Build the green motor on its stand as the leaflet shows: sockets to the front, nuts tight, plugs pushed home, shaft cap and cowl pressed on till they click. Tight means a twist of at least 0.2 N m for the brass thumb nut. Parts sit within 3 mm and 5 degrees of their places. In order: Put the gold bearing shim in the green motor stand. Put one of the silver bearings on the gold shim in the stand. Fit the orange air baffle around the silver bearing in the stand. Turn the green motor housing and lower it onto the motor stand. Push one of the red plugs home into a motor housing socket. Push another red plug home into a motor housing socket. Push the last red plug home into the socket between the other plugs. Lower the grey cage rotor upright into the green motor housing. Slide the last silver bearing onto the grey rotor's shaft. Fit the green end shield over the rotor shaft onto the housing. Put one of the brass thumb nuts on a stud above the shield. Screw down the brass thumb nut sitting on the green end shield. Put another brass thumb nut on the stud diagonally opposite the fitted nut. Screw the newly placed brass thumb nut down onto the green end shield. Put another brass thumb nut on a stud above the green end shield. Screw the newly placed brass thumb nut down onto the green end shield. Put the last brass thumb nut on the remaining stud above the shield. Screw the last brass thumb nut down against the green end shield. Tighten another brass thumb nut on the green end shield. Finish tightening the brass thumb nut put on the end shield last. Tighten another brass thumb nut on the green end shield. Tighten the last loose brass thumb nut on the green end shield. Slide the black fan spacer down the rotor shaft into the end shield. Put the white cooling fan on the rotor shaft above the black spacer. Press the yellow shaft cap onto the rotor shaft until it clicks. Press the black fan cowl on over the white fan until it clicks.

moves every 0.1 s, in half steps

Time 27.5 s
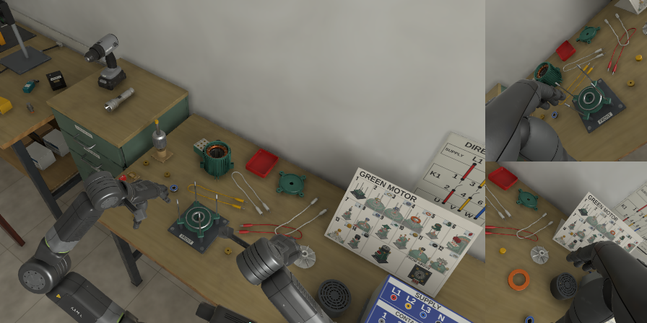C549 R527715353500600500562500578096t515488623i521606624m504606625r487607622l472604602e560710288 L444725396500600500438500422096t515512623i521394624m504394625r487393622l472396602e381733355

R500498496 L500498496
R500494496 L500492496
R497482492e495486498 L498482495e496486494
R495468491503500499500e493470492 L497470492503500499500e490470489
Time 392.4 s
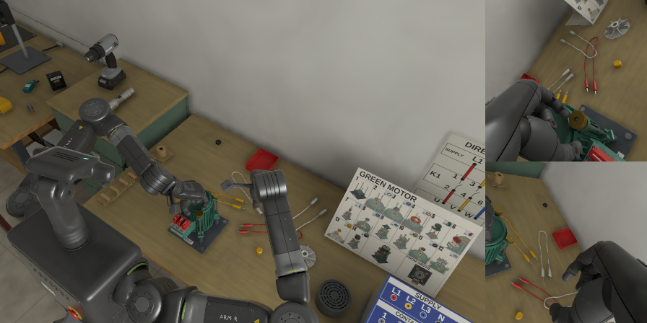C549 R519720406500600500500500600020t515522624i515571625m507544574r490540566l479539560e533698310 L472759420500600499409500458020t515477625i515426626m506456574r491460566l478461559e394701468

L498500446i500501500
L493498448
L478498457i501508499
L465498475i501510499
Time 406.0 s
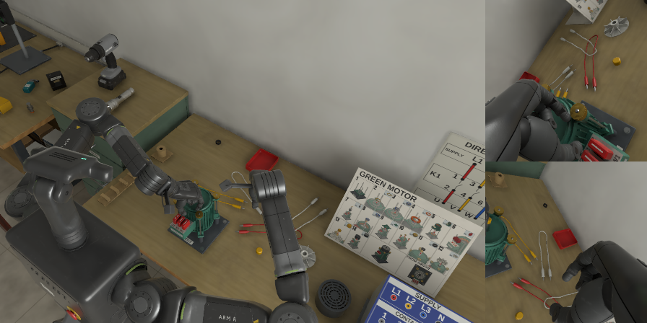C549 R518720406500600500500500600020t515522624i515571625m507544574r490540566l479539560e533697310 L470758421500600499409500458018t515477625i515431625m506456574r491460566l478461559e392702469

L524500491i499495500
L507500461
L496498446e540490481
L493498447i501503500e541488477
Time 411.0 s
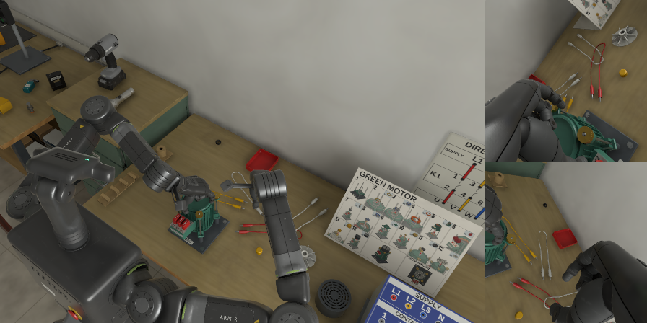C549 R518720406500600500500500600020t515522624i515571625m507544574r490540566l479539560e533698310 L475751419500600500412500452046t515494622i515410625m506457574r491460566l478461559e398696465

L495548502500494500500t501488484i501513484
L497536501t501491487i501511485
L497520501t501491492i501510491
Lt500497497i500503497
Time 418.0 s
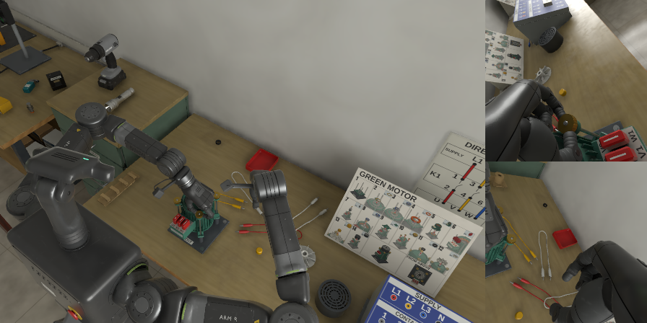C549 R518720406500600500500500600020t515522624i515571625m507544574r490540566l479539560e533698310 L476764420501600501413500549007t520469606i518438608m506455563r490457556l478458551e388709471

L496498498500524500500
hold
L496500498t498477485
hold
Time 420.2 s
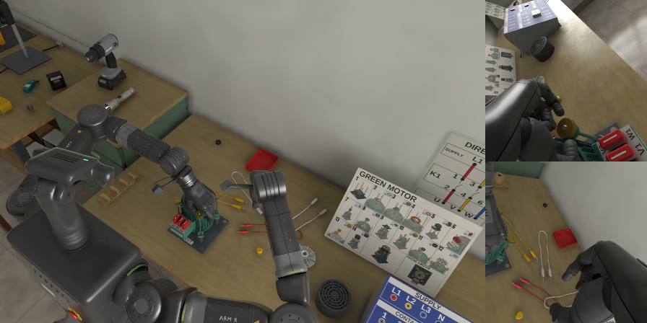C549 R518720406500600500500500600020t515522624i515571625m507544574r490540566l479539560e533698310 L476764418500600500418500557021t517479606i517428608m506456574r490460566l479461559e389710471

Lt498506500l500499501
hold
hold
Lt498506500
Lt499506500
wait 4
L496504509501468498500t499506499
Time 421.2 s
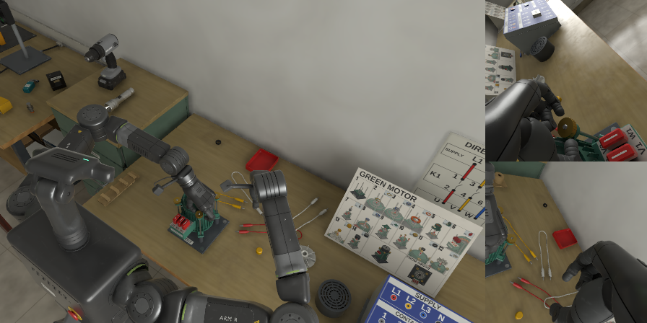C549 R518720406500600500500500600020t515522624i515571625m507544574r490540566l479539560e533698310 L477764419500600500417500555021t518479606i517428608m506456574r490460566l478461559e389710471

L496504509500438500500t500506499
L495504506498422499500
L497500501499422497500t501503499
L501496498501422498500t500497500
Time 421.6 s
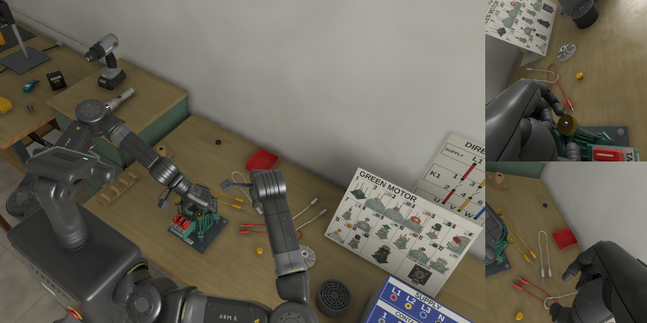C549 R518720407500600500500500600020t515522624i515571625m507544574r490540566l479539560e533698310 L476765420500600500400500504026t518483606i517428608m506456574r490460566l478461559e389704470

L501496498501422498500t499496500
L499496497501422498500t498495500
L496498498501426498500e556490473
L492500503500454500500
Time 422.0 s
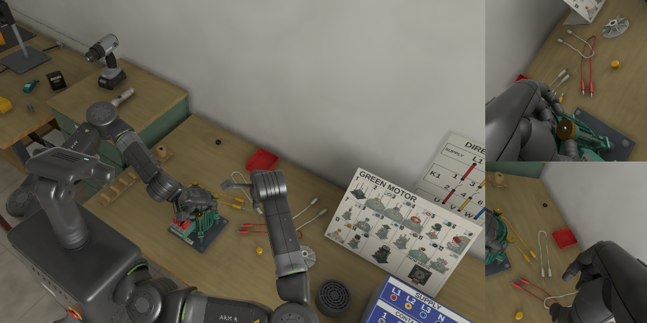C549 R519720406500600500500500600020t515522624i515571625m507544574r490540566l479539560e533698310 L476765420501600500412501453021t517478606i517428608m506456574r490460566l478461559e399703466

L489500506500482500500
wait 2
Ll500500501
L497500503
hold
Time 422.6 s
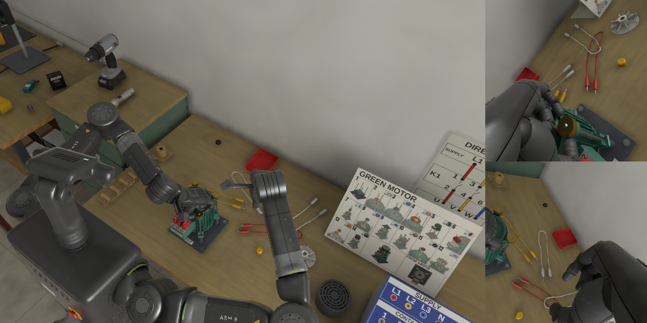C549 R519720406500600500500500600020t515522624i515571625m507544574r490540566l479539560e533698310 L475765420501600501413501451020t517477606i517428608m506456574r490460566l479461560e400703466

L496498500499498502500
L496498498
L497496497
hold
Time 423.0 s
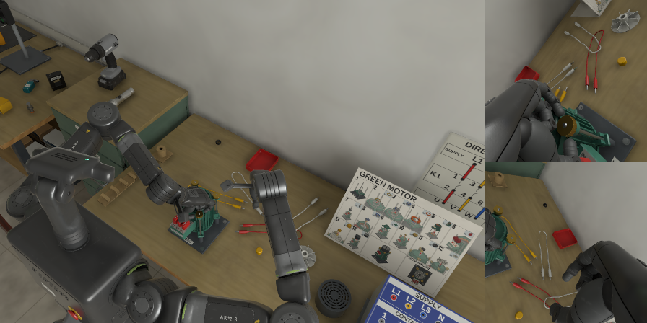C549 R518720406500600500500500600020t515522624i515571625m507544574r490540566l479539560e533698310 L475765420500600501413500450020t516477606i517428608m506456574r490460566l479461560e401702465

L498498499l501500500
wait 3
L496498498
L497496497
hold
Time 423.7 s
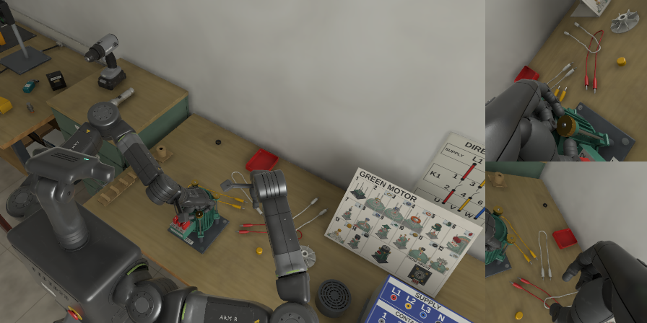C549 R518720406500600500500500600020t515522624i515571625m507544574r490540566l479539560e533698310 L475765419500600500413500450020t516477606i517428608m506456574r490460566l479461560e401702465

hold
hold
Lt501495500i501505500
hold
Li501505500
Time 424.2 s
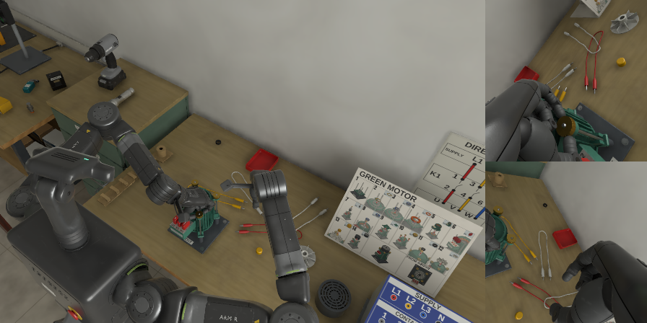C549 R518720406500600500500500600020t515522624i515571625m507544574r490540566l479539560e533698310 L475764419500600500413500450014t517474606i518433608m506456574r490460566l479461560e401702465

Li500505500
Lt500501500i500505500
Lt499504500i500505500
Lt500498499i501504498m500500499l500500499
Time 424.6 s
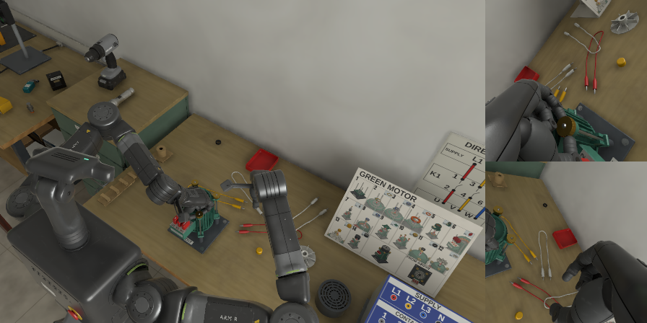C549 R519720406500600500500500600020t515522624i515571625m507544574r490540566l479539560e533698310 L475764419500600500413500450014t517475606i518437608m506456574r490460566l479461560e401702465

Lt501489496i502510494m500500497r500500497l500500498
Lt502483493i503514491l500500497
Lt502483493i503515491m500500497r500500497
Lt502484493i503516491m500500497r500500497l501500497
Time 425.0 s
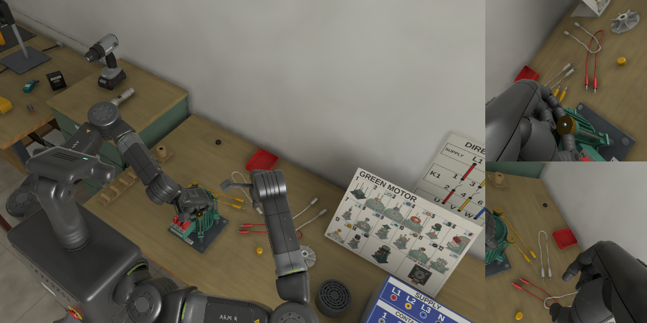C549 R518720406500600500500500600020t515522624i515571625m507544574r490540566l479539560e533698310 L475765419500600500414500450008t517470605i518438606m506456571r490460563l479461557e401703465

Lt502482492i504518490m500500497r500500497
Lt502480489i503520487m500500497r500500497l501499498
Lt502478487i502522485m500500497r500500497l500500498
Lt503475486i505525485m500500497l500500498
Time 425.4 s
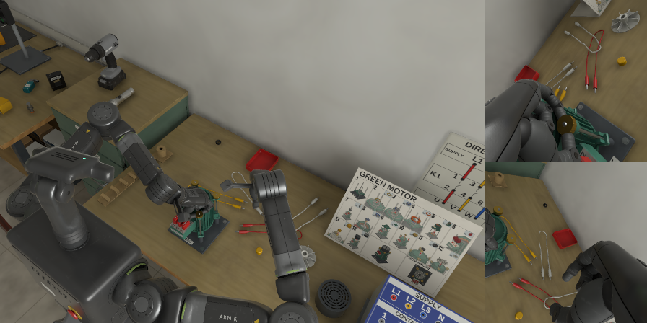C549 R518720406500600500500500600020t515522624i515571625m507544574r490540566l479539560e533698310 L475765420499600500414500450007t517469605i519438606m506456567r490460559l479460554e401703465

L502496496498508499500m500500497r500499497l500500498
L502496496498522499500
L501498498500528500500i506525483m500499498l500499499
L502498496500524500500
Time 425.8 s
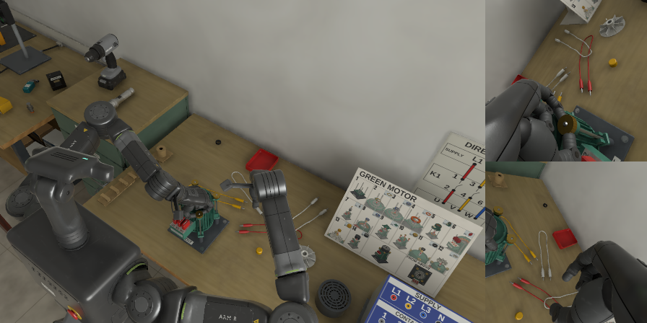C549 R518720406500600500500500600020t515522624i515571625m507544574r490540566l479539560e533698310 L475764420500600500408500462007t519469606i518438607m506456564r490459557l479460552e398703467

L502498496500516500500t502475484m500499498r499499499l500499499
L498498499500494500500
hold
Lr500498499l500499499
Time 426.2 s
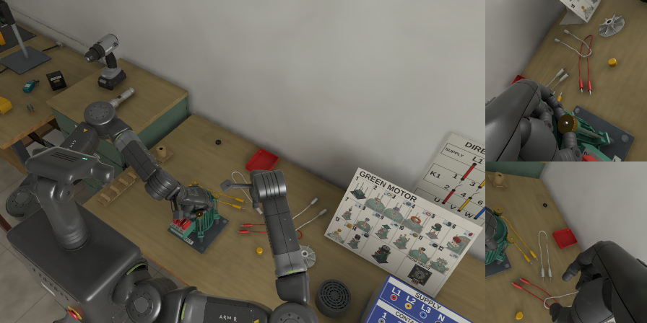C549 R518720406500600500500500600020t515522624i515571625m507544574r490540566l479539560e533698310 L475765420499600500408499460007t520469606i518438607m506455562r490458556l478459551e398704467

hold
hold
L501498498500516500500
L502498496500530500500
L501498498500538500500
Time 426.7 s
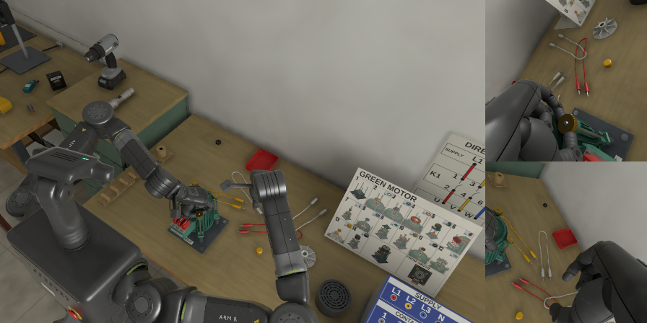C549 R518720406500600500500500600020t515522624i515571625m507544574r490540566l479539560e533698310 L475764420499600500405499469008t521469606i518438608m506455562r490457556l478458550e395704468

L502498496500538500500
L500498496501526498500
L500498496
hold
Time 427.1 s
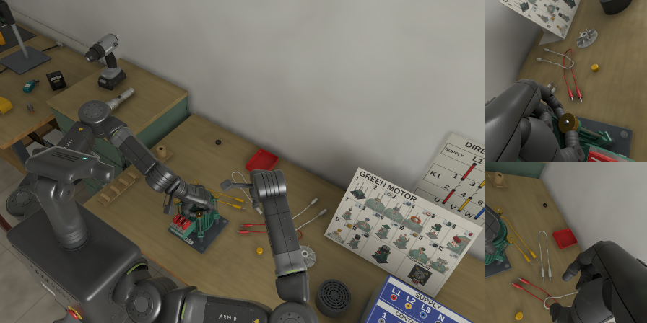C549 R518720406500600500500500600020t515522624i515571625m507544574r490540566l479539560e533698310 L475764420500600500401500486007t523469606i518438608m506455562r490457556l478458550e392705470

Lt497476485
L498498499500500500500
hold
hold
Lt505480488i505520487
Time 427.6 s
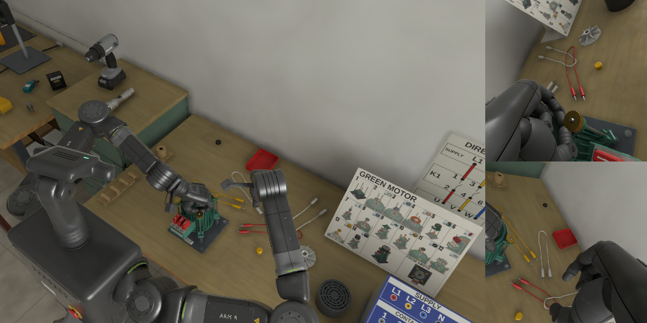C549 R519720407500600500500500600020t515522624i515571625m507544574r490540566l479539560e533698310 L475765423500600500401500484000t518462603i520447604m506455562r490457556l478458550e391705470

Lt503480488i504518488
hold
Lt503480487i505519487
Lt503479486i505520486
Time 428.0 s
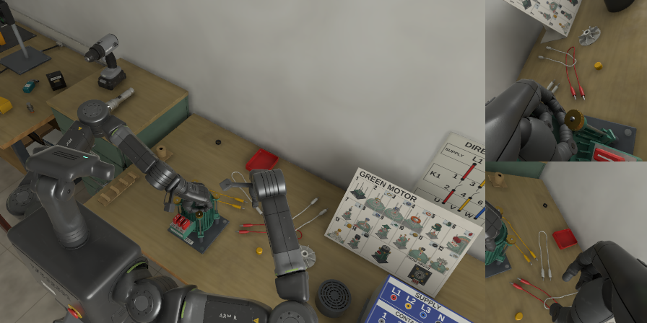C549 R518720407500600500500500600020t515522624i515571625m507544574r490540566l479539560e533698310 L475764423500600500401500485000t519460604i519447606m506455562r490457556l478458551e391705470

Lt503480486m500500501l500500501
Lt501490494i502509493m500501503r500501502
Lt499506501i499492500m500500505r500501504l501502505
Lt498515502i497482501m500501510r500503509l501503507
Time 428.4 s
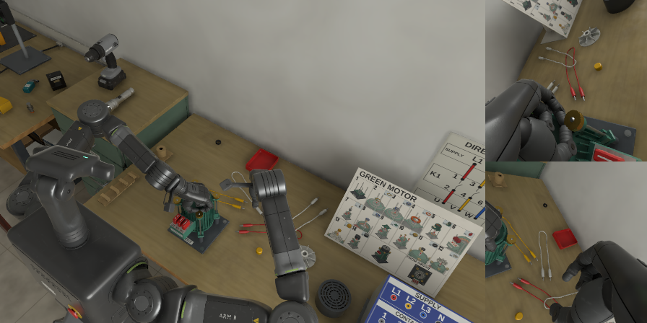C549 R518720407500600500500500600020t515522624i515571625m507544574r490540566l479539560e533698310 L475764422500600500401500485000t517462604i519443606m506456566r490458559l479459554e391705470

Lt499519502i498481501l500502505
Lt501516502i498485500
Lt500508500i499495500m500500503r500500502l500500502
Lt500501500i500501500
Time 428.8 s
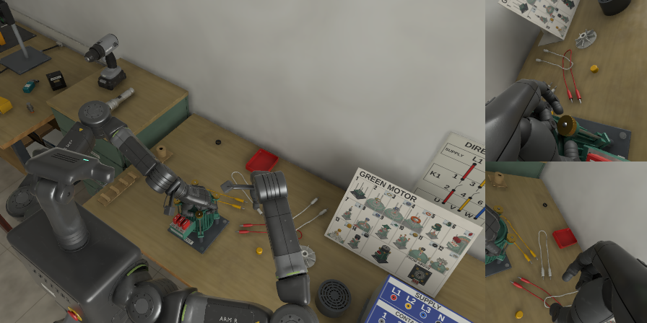C549 R519720406500600500500500600020t515522624i515571625m507544574r490540566l479539560e533698310 L475764420500600500401500486024t517480606i516426607m506457574r490460565l478461558e392705470

Lt500498500m500500501r500500501
hold
Ll500500501
hold
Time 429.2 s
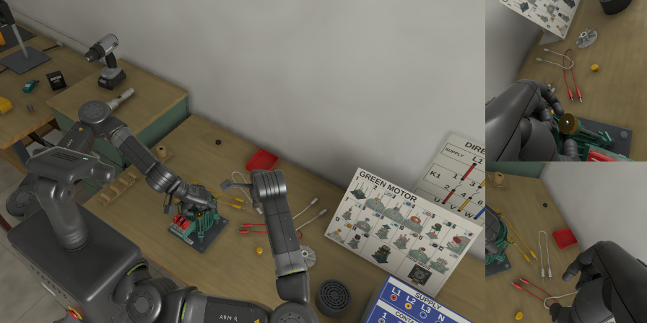C549 R519720406500600500500500600020t515522624i515571625m507544574r490540566l479539560e533698310 L475764420500600500401500486021t517478607i517428607m506457575r490460566l478461559e392705470

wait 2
Lt500497500i500503501
Lt500496500i500504501
Li501505501
Lt501497500i501505500
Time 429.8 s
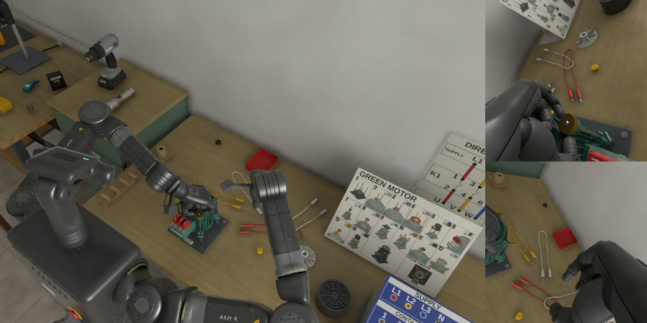C549 R518720406500600500500500600020t515522624i515571625m507544574r490540566l479539560e533698310 L475764420500600500401500486015t517475607i517432608m506457575r490460566l478461560e392705470

Li501506500
Lt500498500i500506500
Lt500497500i500501500
L496498498t500497500
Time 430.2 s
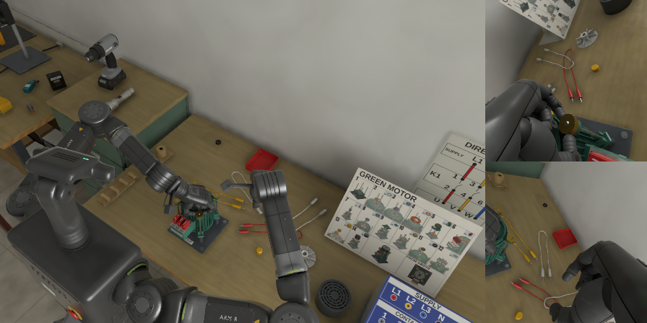C549 R519720406500600500500500600020t515522624i515571625m507544574r490540566l479539560e533698310 L475764420500600500401500486010t517472607i518437609m506457574r490460566l478461560e392705470

Lt500496500i500499499
Lt500496498i501508497m500500499r500500499l501500499
Lt501489494i503515492m500500497r500500497l501500497
Lt502483490i504521488
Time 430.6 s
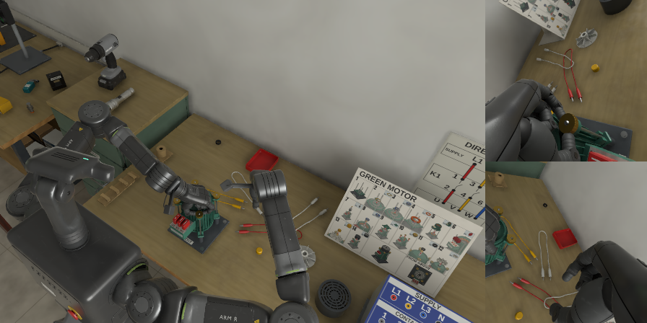C549 R518720406500600500500500600020t515522624i515571625m507544574r490540566l479539560e533698310 L475764420500600500401500486007t517469606i518438608m506457573r490460565l479461559e392705470

Lt503481489i505521487m500500497r500500497l501500497
Lt504480489i504520487m500500497r500500497l501500498
Lt505482491i504518488m500500497l500500498
Lt504484491m500500497r500500497l500500498
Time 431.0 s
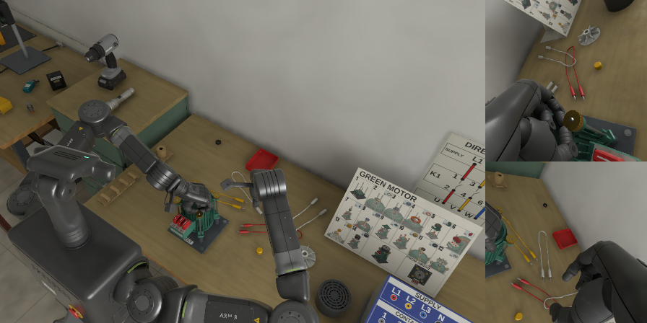C549 R518720407500600500500500600020t515522624i515571625m507544574r490540566l479539560e533698310 L475765423500600500401500485000t518461603i519446604m507457569r490460561l479461555e391705470

Lt503481489i504519488m500500497l500500498
L500498496500500500500t502481488i504520488m500500497r500499497l500499498
Lt503480487i505521486m500500497l500499498
Lt503479486i505521485m500500497r500499498l500499498
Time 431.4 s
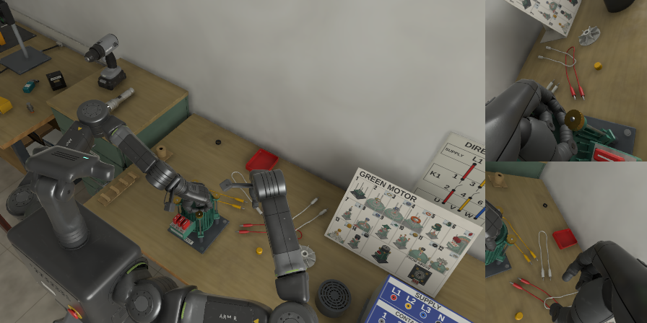C549 R518720406500600500500500600020t515522624i515571625m507544574r490540566l479539560e533698310 L475764423500600500401500485000t519460604i519447606m507457565r490459558l479460553e391705470

hold
L500498500500500500500t503478484i505522483m500499498r499499498
Ll499499499
hold
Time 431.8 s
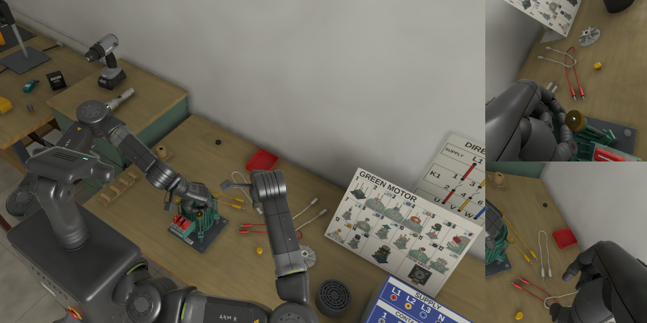C549 R518720406500600500500500600020t515522624i515571625m507544574r490540566l479539560e533698310 L475764423500600500401500485000t519460605i519448606m507456563r490459557l479459552e390705470

L498500499
L497498501500500500500m500499500r500498499
hold
hold
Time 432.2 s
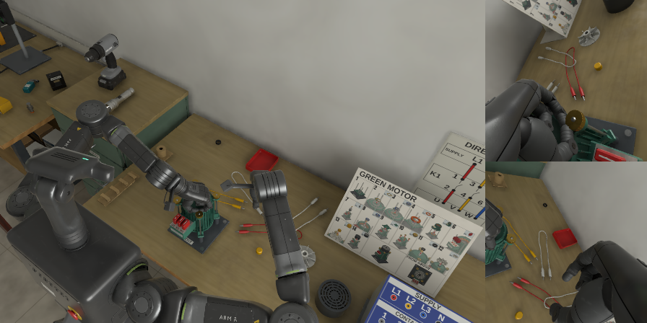C549 R519720406500600500500500600020t515522624i515571625m507544574r490540566l479539560e533698310 L475764423500600500401500485000t519460605i519449606m507455563r490457556l478458551e390705470

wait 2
Lt502482487i504517487m500501501r500500501
Lt500494496i501502496m500499504r500503503l500500502
Lt498511501i498485501m500501509r500503506l501504505
Lt497517502i497480502m500501509l500502505
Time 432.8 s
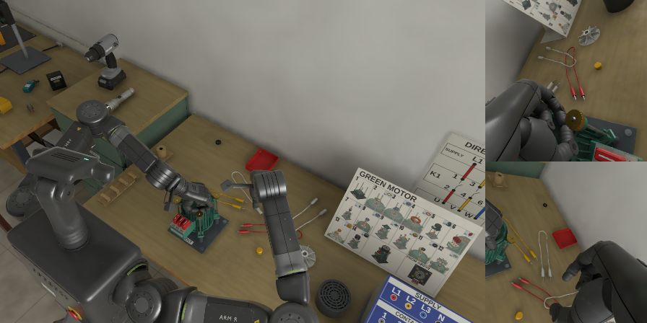C549 R519720406500600500500500600020t515522624i515571625m507544574r490540566l479539560e533698310 L475764423500600500401500485000t519464605i519441606m507456569r490460560l479460554e390705470

Lt497520502i497479502m499501507r500500504
Lt498516503i499490501r500500502l500501503
Lt499509500i500498500m500500502r500500502l500501504
Lt500500499r500500502l500501505
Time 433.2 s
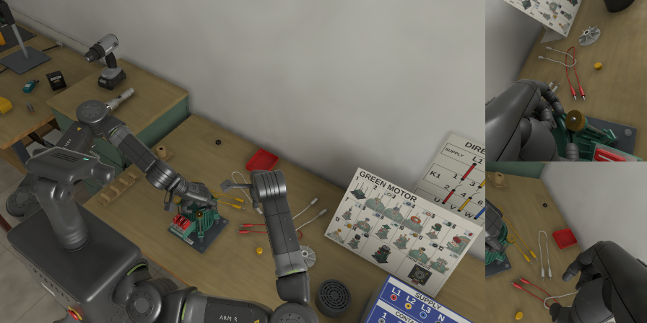C549 R518720406500600500500500600020t515522624i515571625m507544574r490540566l479539560e533698310 L475764423500600500401500485026t516483607i517427608m506456574r490460564l479461559e390705470

Lt500496499r500500502l500500505
Li500501500r500500502
hold
hold
L501500474500504500500
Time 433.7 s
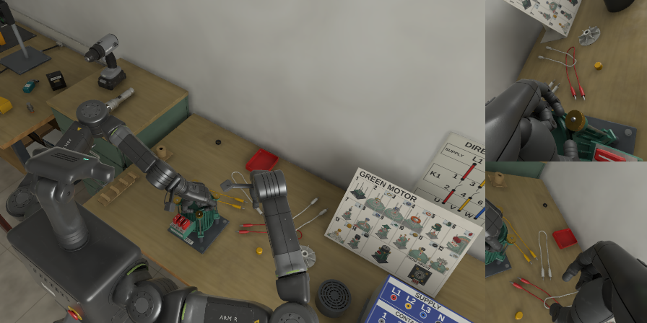C549 R518720406500600500500500600020t515522624i515571625m507544574r490540566l479539560e533698310 L475764423500600500401500485021t516479606i517429608m506456574r490460566l479461562e390705470

L504502451
L503500460l500500499
L498498484
Ll500500498
